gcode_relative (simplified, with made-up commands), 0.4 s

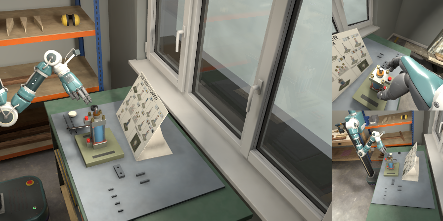R 449 -305 1079, 40 3 -92, 13 -99 2, 69, tips 15 4 126, 23 89 125, 6 87 125, -10 40 66, -22 39 60. Base. Camera 176 -1648 1920, 39 74 -56, 90 -43 6

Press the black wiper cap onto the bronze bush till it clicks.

G91 G1 X24.1 Y69.6 Z-49.9 A-1.7 B5.0 C8.2 S60.5
M100 (thumb) 0.2 4.7 0.3
M100 (index) 0.0 -3.9 0.0
M100 (middle) 0.0 -3.6 0.0
